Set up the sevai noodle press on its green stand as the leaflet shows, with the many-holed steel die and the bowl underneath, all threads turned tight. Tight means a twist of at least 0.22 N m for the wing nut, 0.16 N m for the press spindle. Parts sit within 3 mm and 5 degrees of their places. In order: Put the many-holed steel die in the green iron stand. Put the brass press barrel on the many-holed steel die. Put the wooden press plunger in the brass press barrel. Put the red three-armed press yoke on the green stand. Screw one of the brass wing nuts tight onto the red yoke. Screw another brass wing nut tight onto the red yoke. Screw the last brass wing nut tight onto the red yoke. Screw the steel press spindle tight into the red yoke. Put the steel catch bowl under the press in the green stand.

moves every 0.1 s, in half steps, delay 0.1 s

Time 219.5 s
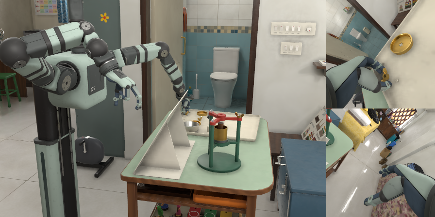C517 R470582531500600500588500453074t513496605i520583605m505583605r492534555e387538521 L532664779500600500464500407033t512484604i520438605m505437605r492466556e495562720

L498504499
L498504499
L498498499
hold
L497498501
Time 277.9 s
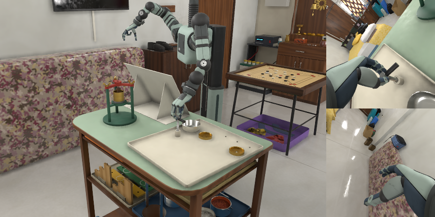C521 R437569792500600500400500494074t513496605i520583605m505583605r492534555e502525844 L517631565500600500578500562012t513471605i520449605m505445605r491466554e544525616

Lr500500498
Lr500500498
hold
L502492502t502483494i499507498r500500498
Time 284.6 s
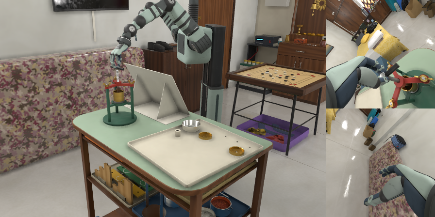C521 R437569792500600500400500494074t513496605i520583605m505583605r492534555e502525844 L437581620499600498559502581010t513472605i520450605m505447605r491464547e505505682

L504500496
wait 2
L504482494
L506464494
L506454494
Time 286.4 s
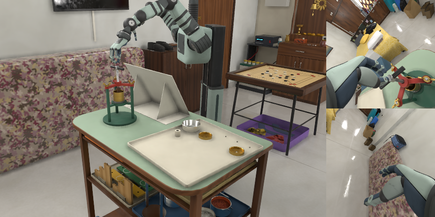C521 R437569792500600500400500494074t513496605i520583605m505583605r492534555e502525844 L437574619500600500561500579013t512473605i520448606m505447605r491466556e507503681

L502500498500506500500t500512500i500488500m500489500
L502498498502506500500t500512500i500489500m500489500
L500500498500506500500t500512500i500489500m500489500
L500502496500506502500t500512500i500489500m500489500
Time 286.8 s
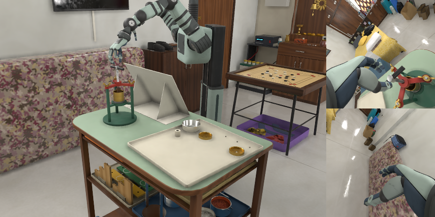C521 R437569792500600500400500494074t513496605i520583605m505583605r492534555e502525844 L437574619500600500564500577041t512487605i520434606m506433605r491466556e507502680

L500504498500506500500t500512500i500489500m500489500
L502504498500506500500t500512500i500489500m500489500
L502508498t500511499i500489500m500489500
L502510498t500510498i500492499m500489500
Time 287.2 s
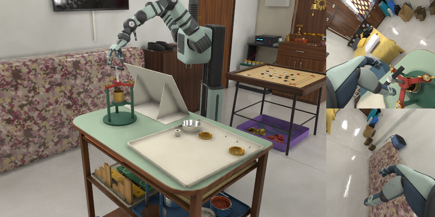C521 R437569792500600500400500494074t513496605i520583605m505583605r492534555e502525844 L436575618500600500567500574071t512503605i520419606m506420606r491466556e507503679

L502516498i500494499
L502518498
L504520498
L504520498
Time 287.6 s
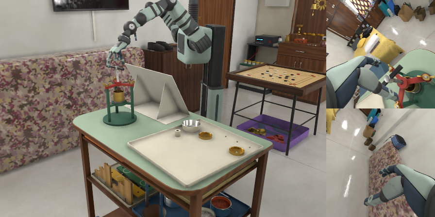C521 R437569792500600500400500494074t513496605i520583605m505583605r492534555e502525844 L436578618500600500567500574081t512510603i520411604m506411606r491466556e506504678

L502518500
L502514500
L500508498
L500504496
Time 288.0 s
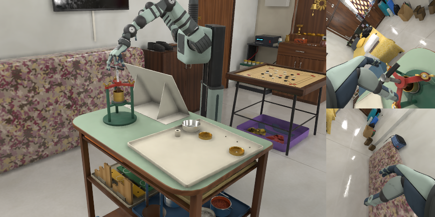C521 R437569792500600500400500494074t513496605i520583605m505583605r492534555e502525844 L436582618500600500567500574081t512510603i520411604m506411606r491466556e505505678

L500502494
L500500492
L500500490
L502500490
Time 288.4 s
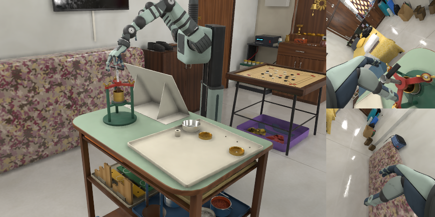C521 R437569792500600500400500494074t513496605i520583605m505583605r492534555e502525844 L435583617500600500567500574081t512510603i520411604m506411606r491466556e504505677

L504500486
L506498484
L506500480
L506500476
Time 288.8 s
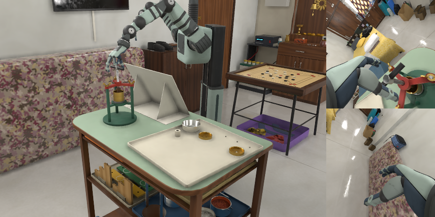C521 R437569792500600500400500494074t513496605i520583605m505583605r492534555e502525844 L436583614500600500567500574081t512510603i520411604m506411606r491466556e504506675

L504500472
L504500476
L504500486
hold
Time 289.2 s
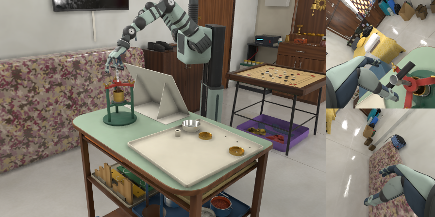C521 R437569792500600500400500494074t513496605i520583605m505583605r492534555e502525844 L436583609500600500567500574081t512510603i520411604m506411606r491466556e504507672

L502498500
L502498500
hold
L502500492
L500500482
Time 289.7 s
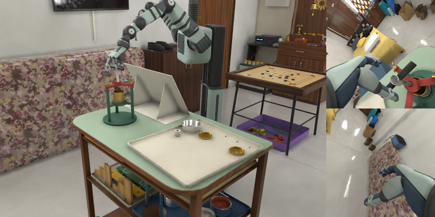C521 R437569792500600500400500494074t513496605i520583605m505583605r492534555e502525844 L436583609500600500567500574081t512510603i520411604m506411606r491466556e504507671

L494500472
L484498464
L470500466
L456500474t500498501
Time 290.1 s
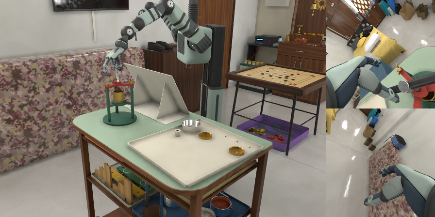C521 R437569792500600500400499494074t513496605i520583605m505583605r492534555e502525844 L433583604500600500567500574081t512512602i520411604m506411606r491466556e502509667

L448502492t501497501
L448500512
L458500534
L470500548t502497501
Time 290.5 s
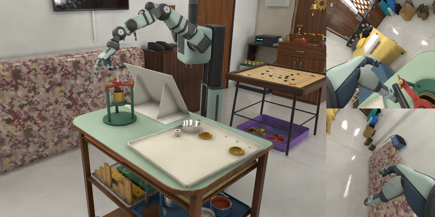C521 R437569792500600500400500494074t513496605i520583605m505583605r492534555e502525844 L423583603500600500567500574081t511511603i520411604m506411606r491466556e498516663

L490498556
L508500558t503499501
L530498548t503501500
L546500538
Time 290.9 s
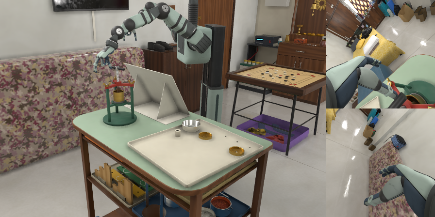C521 R437569792500600500400500494074t513496605i520583605m505583605r492534555e502525844 L421584614500600500568500574081t513507604i520411604m506411606r491466556e497514669

L556500518t501504499
L560500502t500505499
L556500478t499505498
L546502462t497505498
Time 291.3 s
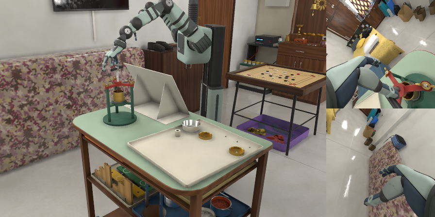C521 R437569792500600500400500494074t513496605i520583605m505583605r492534555e502525844 L432584618500600500567501574081t516509604i520411604m506411606r491466556e502508676

L530502448
L512500442t496503499e492514462
L490500444t496501500
L472500450t496498501
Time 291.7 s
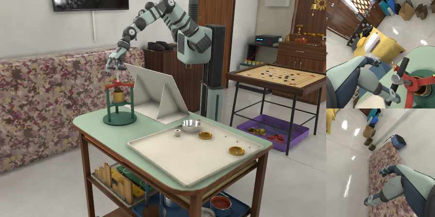C521 R437569792500600500400500494074t513496605i520583605m505583605r492534555e502525844 L436584607500600500567500574081t514515602i520411604m506411606r491466556e504507671

L458502464t497496501
L448502482t498495502
L446500504t500495502
L450500524t501495502
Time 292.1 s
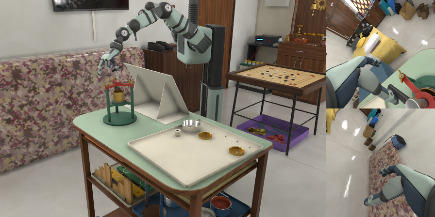C521 R437569792500600500400500494074t513496605i520583605m505583605r492534555e502525844 L427584601500600500567500574081t509513602i520411604m506411606r491466556e499514663

L464500542t503496502
L480500552
L500498556t504499501
L518500556t504500500
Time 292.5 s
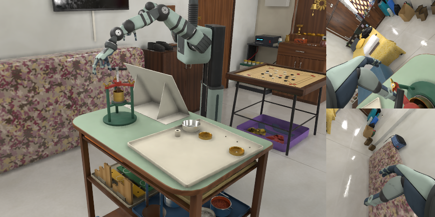C521 R437569792500600500400500494074t513496605i520583605m505583605r492534555e502525844 L420585610500600500568500574081t510508604i520411604m506411606r491466556e496517666

L538498544t504501500
L552500530t503502499
L558500510t502504499
L558502490t500505498
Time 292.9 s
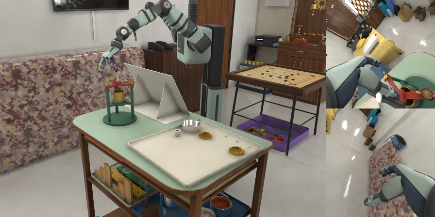C521 R437569792500600500400500494074t513496605i520583605m505583605r492534555e502525844 L427585618500600500568501574081t515506605i520411604m506411606r491466556e500510675

L550500470t499505498
L540500454t497504498
L522500444t496503499
L502502440
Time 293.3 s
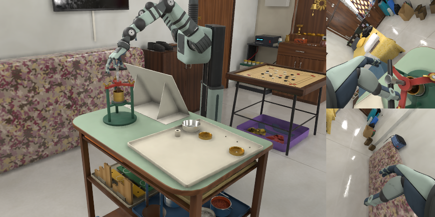C521 R437569792500600500400500494074t513496605i520583605m505583605r492534555e502525844 L436585612500600500567500574081t516512602i520411604m506411606r491466556e503507673

L482502446t497500500
L464500456t498498500
L452500476t499496501
L446502494t500494502
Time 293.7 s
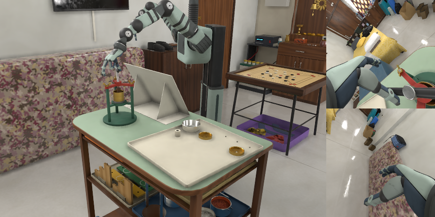C521 R437569792500600500400500494074t513496605i520583605m505583605r492534555e502525844 L431585602500600500567500574081t512516601i520411604m506411606r491466556e501511665

L448500514t501494502
L456500532t502495502
L472500548
L488500556t503498501
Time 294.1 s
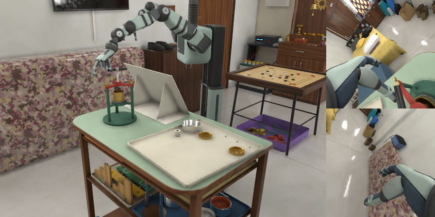C521 R437569792500600500400500494074t513496605i520583605m505583605r492534555e502525844 L421586605500600500567500574081t511510603i520411604m506411606r491466556e497517663

L510498556
L526498552
L544500536t502502500e516472542
L556500520t502503499e518472532
